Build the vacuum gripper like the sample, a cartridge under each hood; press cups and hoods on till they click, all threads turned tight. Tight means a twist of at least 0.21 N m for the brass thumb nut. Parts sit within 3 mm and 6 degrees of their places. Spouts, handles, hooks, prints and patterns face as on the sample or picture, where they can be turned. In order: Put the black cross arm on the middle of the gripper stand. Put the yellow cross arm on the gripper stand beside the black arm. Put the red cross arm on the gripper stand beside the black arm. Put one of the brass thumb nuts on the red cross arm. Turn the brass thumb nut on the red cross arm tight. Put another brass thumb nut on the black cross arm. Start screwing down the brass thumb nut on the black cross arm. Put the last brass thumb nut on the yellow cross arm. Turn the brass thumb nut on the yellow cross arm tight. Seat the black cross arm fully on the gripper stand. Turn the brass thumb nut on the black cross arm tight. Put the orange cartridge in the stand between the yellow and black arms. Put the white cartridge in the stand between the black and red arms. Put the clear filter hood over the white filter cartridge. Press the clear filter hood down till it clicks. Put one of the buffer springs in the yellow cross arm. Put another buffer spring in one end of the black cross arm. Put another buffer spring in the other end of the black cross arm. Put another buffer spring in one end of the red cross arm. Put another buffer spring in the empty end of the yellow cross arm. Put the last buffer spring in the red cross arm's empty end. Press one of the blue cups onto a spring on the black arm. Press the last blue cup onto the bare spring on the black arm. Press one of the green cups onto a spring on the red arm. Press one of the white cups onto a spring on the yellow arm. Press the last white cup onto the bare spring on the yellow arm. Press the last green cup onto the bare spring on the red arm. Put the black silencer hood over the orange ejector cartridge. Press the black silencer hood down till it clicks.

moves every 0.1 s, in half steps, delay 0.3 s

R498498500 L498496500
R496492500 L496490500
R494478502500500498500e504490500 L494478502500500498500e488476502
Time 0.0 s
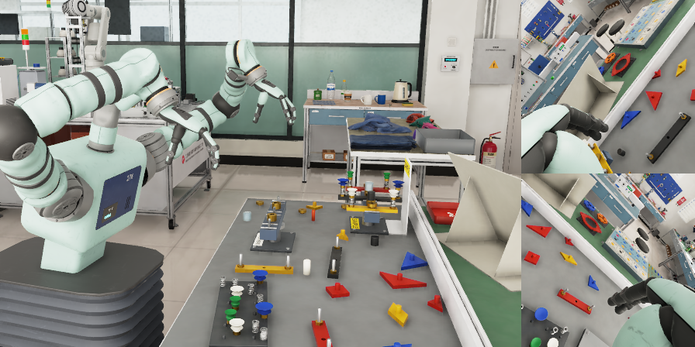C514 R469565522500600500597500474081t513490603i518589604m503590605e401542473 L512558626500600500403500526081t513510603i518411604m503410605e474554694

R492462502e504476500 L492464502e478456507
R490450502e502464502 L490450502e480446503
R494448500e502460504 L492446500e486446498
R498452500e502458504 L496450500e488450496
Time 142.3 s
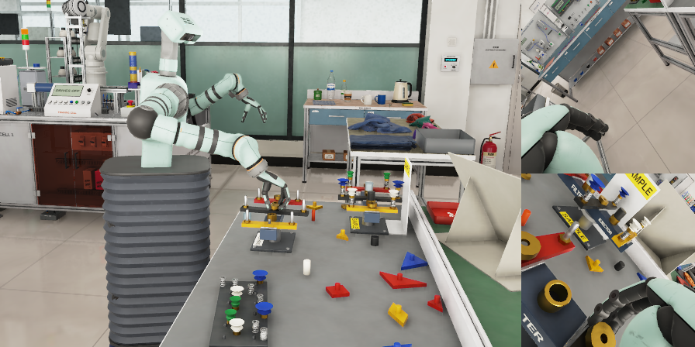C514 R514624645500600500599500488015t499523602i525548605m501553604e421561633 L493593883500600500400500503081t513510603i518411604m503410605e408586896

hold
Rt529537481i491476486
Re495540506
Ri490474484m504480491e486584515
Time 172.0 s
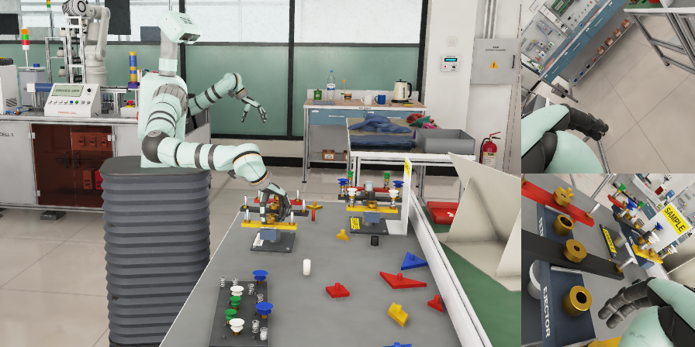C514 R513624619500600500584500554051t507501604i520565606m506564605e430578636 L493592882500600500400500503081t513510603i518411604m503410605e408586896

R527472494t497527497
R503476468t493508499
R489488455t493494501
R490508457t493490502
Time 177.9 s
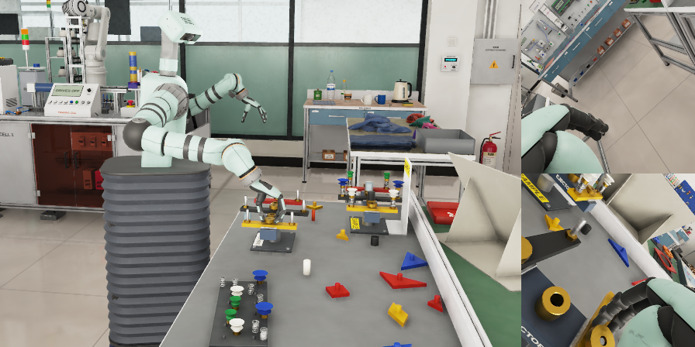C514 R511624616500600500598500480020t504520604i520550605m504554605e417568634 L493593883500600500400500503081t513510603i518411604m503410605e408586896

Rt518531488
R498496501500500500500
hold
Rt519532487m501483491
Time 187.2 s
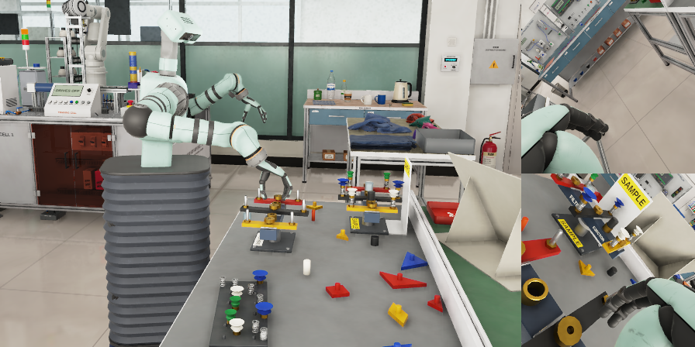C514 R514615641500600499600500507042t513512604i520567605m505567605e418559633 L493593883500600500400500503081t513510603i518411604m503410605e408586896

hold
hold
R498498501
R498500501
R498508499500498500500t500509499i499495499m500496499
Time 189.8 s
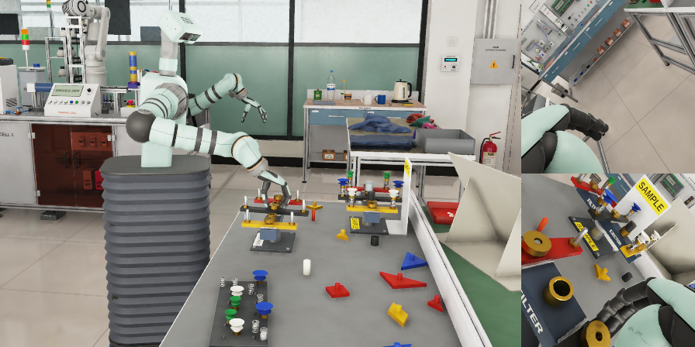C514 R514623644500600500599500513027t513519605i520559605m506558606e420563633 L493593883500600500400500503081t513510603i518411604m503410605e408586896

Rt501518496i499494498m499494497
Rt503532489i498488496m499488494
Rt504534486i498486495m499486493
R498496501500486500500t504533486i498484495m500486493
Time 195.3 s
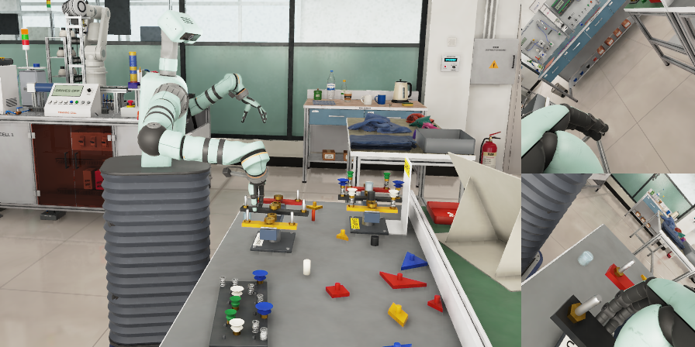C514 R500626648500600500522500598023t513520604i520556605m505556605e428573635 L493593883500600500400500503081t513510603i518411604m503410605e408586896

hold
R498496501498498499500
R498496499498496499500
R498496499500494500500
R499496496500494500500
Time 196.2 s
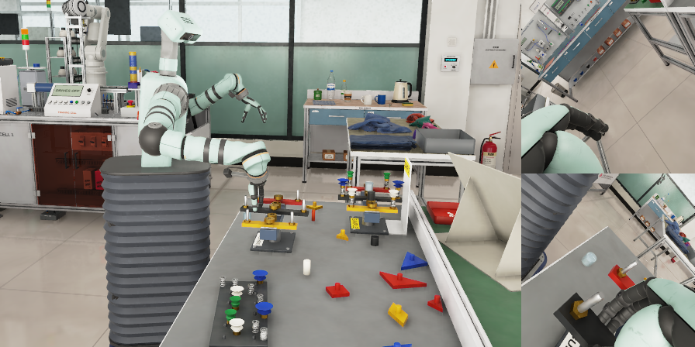C514 R500626647500600500517500599022t513523604i519558605m505557605e429573635 L493593883500600500400500503081t513510603i518411604m503410605e408586896

hold
hold
R496498495
hold
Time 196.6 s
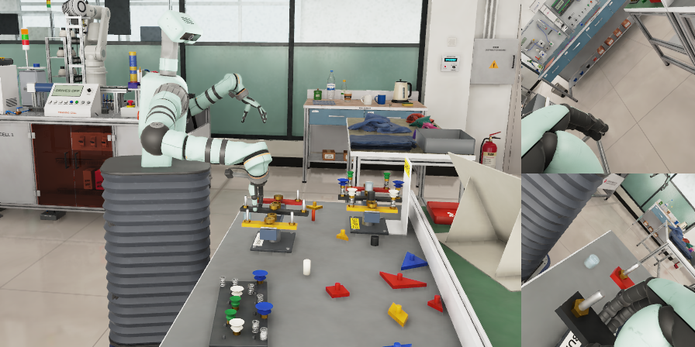C514 R500626647500600500514500599022t514524604i520559605m505558605e430573635 L493593883500600500400500503081t513510603i518411604m503410605e408586896

hold
R496498493t500525490m500483493
R496498493498498501500
R495498491
R495500489
R494500487
R494500485
R494500485
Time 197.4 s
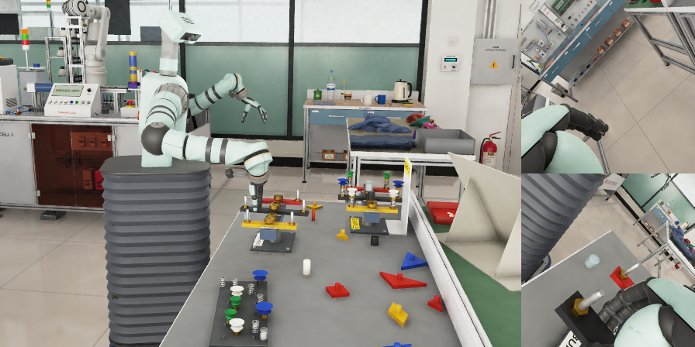C514 R500626647500600500513500599022t514524604i520559606m507558606e430572635 L493593883500600500400500503081t513510603i518411604m503410605e408586896

Rt499524491
R496500493t501526490i498484495
hold
Rt504526490
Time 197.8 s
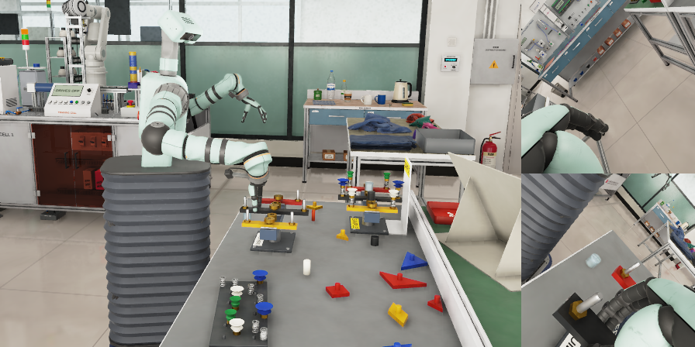C514 R500626645500600500513500599022t511523604i520557605m507558605e430572635 L493593883500600500400500503081t513510603i518411604m503410605e408586896

hold
Rt504524491i497486496m497485494
R497500497t503521493i498488496m497487495
R498500499t503518494i498489497m498488496
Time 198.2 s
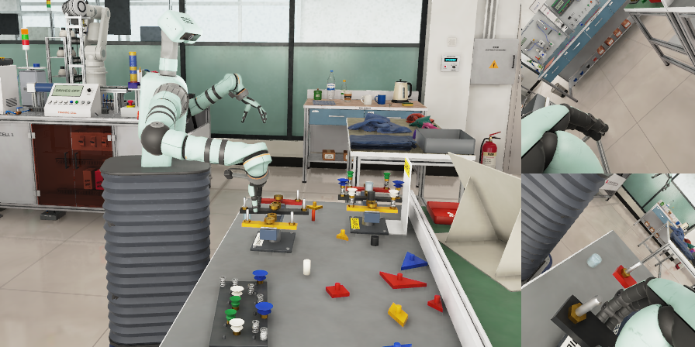C514 R500626645500600500513500599022t511523604i521557605m507558605e430572635 L493593883500600500400500503081t513510603i518411604m503410605e408586896

R499500502t503516495i498490497m499489496
R499500504t504515495
R499498504t503515496i499492498
R499498504m500491497
R499500504i499494498m500492497
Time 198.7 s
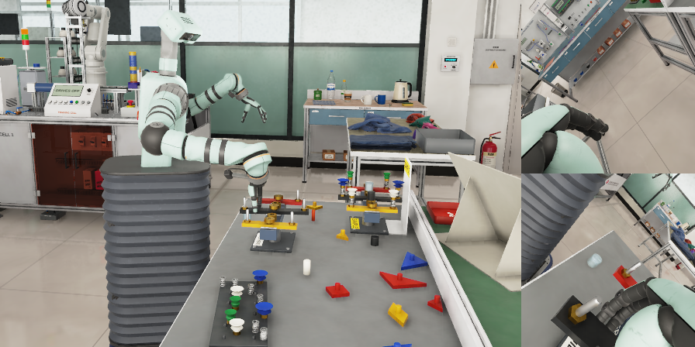C514 R500626645500600500513500599023t511521604i520556605m505557605e430572635 L493593883500600500400500503081t513510603i518411604m503410605e408586896

Rt503516496m500493498
R498500501t503516496i499495499
R498502501
Rm499494498
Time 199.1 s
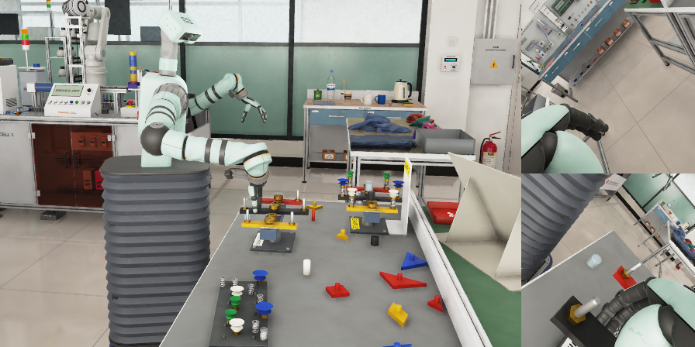C514 R500626646500600500513500599023t512520605i520555605m506556604e430573635 L493593883500600500400500503081t513510603i518411604m503410605e408586896

R500498500t502515496
Ri499493498
hold
Rt501511498i500495499m500495499
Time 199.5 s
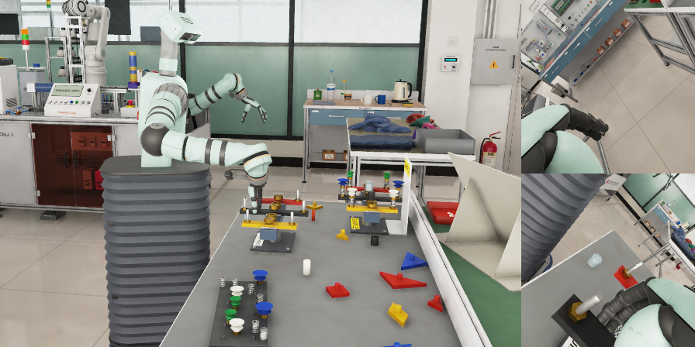C514 R500627646500600500513500599023t513521604i520557605m505556605e430573635 L493593883500600500400500503081t513510603i518411604m503410605e408586896

Rt500504500i500498500m500498500
Rt500499500i500501500m500501500
Rt500499500i500501500m500501500
Rt500498500i500502500m500502500
Rt500498500i500503500m500503500
Rt500495500i500506500m500506500
Rt500493500i500507500m500508500
Rt500495500i500506500
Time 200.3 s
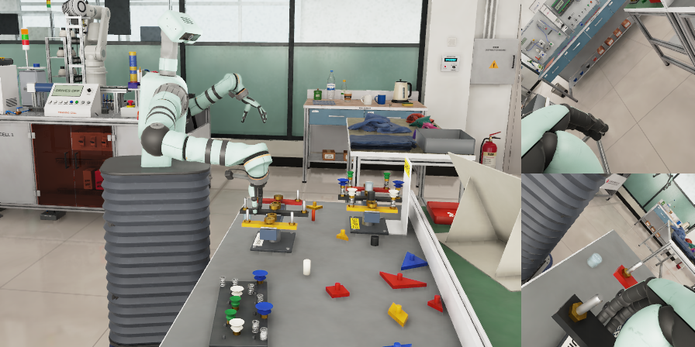C514 R500627646500600500513500599028t513518605i520559605m505558605e430573635 L493593883500600500400500503081t513510603i518411604m503410605e408586896

hold
hold
hold
hold
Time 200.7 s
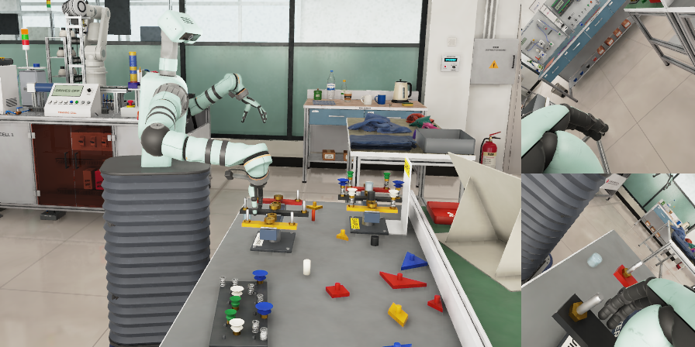C514 R500627646500600500513500599041t513513605i520566605m505566606e430573635 L493593883500600500400500503081t513510603i518411604m503410605e408586896

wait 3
R498494501
R498476501
R498460501500502500500
R500460500500516500500
R504468499500530500500
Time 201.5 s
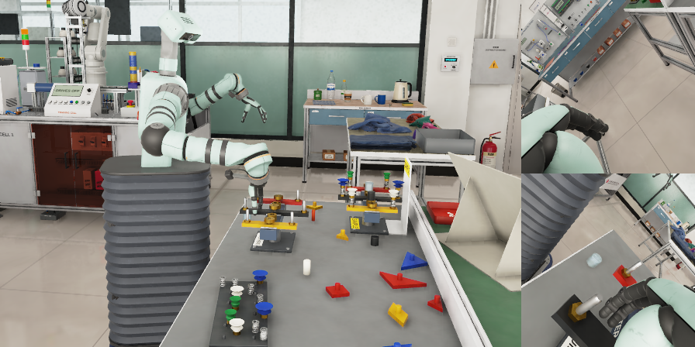C514 R500625646500600500513500599042t512512605i520566605m505567606e430572635 L493593883500600500400500503081t513510603i518411604m503410605e408586896

R510476499500534500500
R516480499501536498500
R520486498501536498500
R520490496500536500500
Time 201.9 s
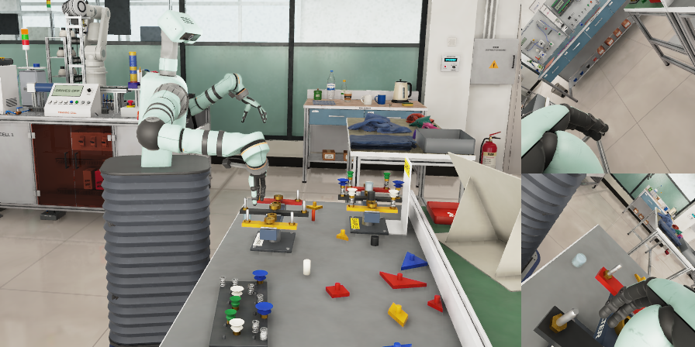C514 R502618646500600499531501595042t512512605i520566605m505567606e426568634 L493593883500600500400500503081t513510603i518411604m503410605e408586896

R522492498500536500500
R524494497499536498500
R522498498499536498500
R522502498500536500500
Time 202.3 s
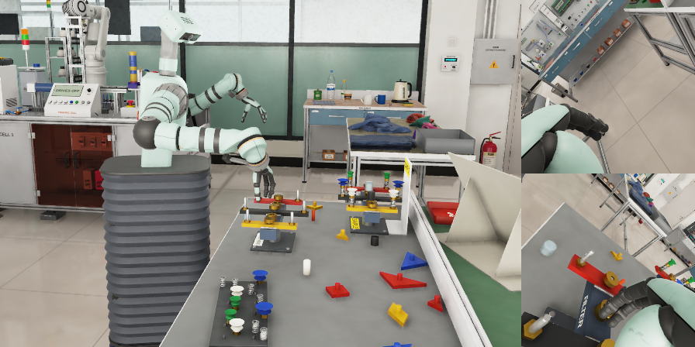C514 R506617645500600500553500585042t512512605i520566605m505567606e425568634 L493593883500600500400500503081t513510603i518411604m503410605e408586896

R520504496500536500500
R518506497499534498500e498492499
R510510499499524498500e496494499
R504514501499514498500e498502501
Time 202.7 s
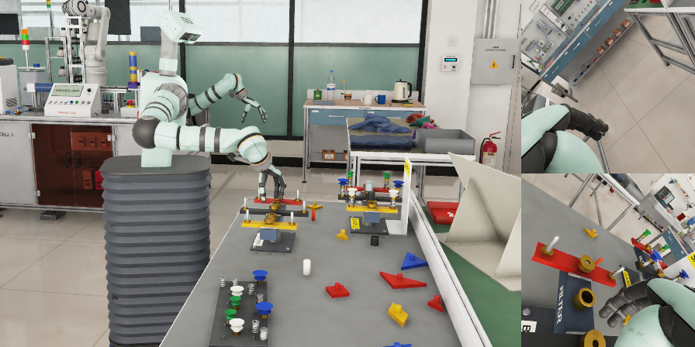C514 R512617644500600499577501564042t512512605i520566605m505567606e424567634 L493593883500600500400500503081t513510603i518411604m503410605e408586896

R500518500
R498518501500502500500
R498510501
hold
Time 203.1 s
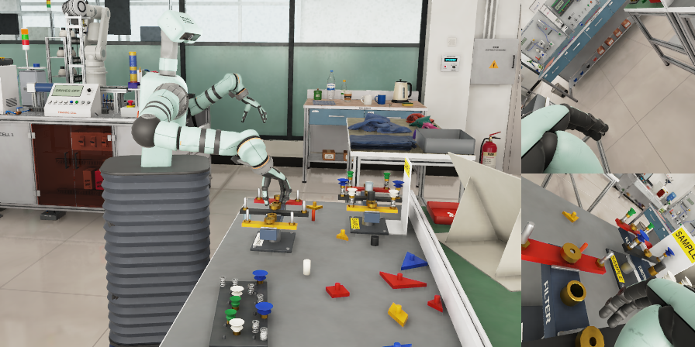C514 R514621644500600499584500554042t512512605i520566605m505567606e424567634 L493593883500600500400500503081t513510603i518411604m503410605e408586896

hold
hold
R499496517t500502500i500498500m500498500
R503498532
R511498532
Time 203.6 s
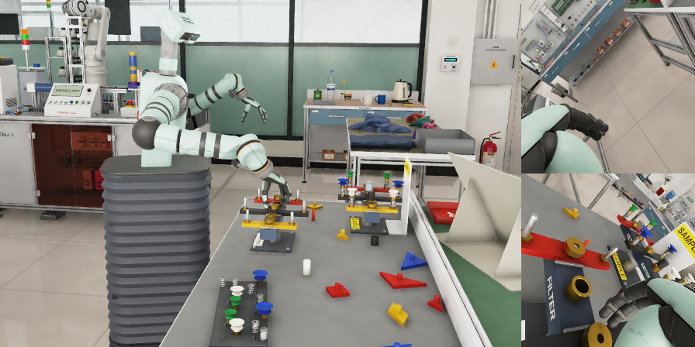C514 R514623644500600499584500554042t512512605i520566605m505567606e424568634 L493593883500600500400500503081t513510603i518411604m503410605e408586896

R521496523
R527494513
R528496502t498506499
R525496493t495507499
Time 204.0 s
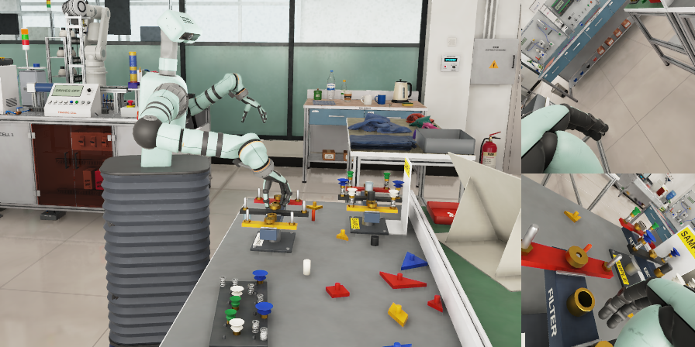C514 R515623649500600499584500554041t513511605i520565605m505565606e425567634 L493593883500600500400500503081t513510603i518411604m503410605e408586896

R523496485t494507499
R517498478t489505499
R507500473t489501500
R494500473t489497500
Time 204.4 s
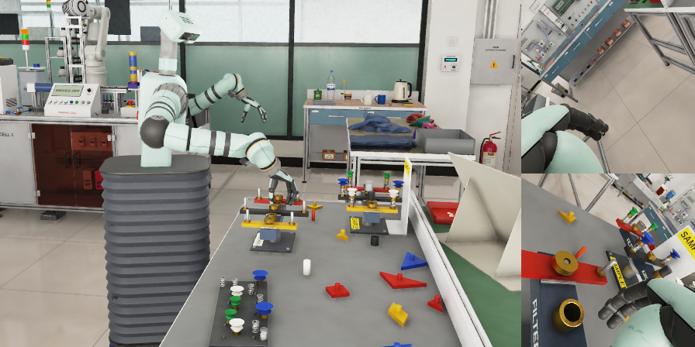C514 R521623651500600500585500553038t522515604i520565605m505565606e432568634 L493593883500600500400500503081t513510603i518411604m503410605e408586896

R484498475t492494500
R478500483t495491501
R474500491t498490501
R473498502t500490501
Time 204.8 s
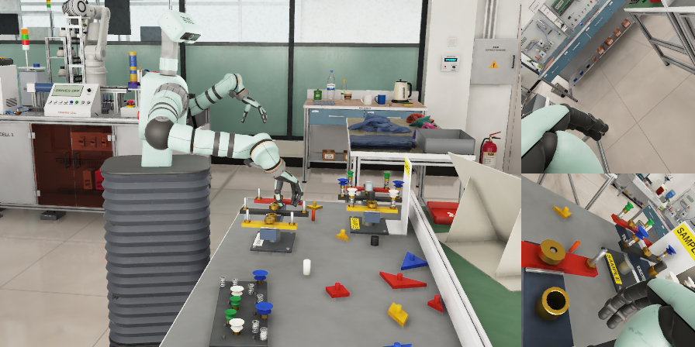C514 R522623646500600500585500553030t510523603i520565605m505565606e432568634 L494593883500600500400500503081t513510603i518411604m503410605e408586896

R476498511t504490501
R483498520t507493501
R490498524t509497501
R501496525t508502501
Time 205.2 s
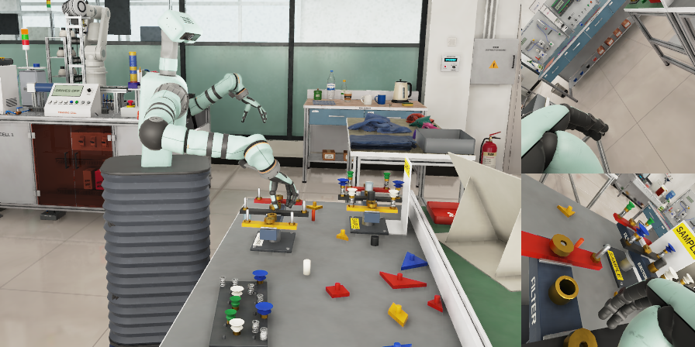C514 R518623644500600499584500554036t504516603i520565605m505565606e428568634 L493593882500600500400500503081t513510603i518411604m503410605e408586896

R509496522t510506501
R518496518t509511501
R524496510t506515501
R525496499t501517500
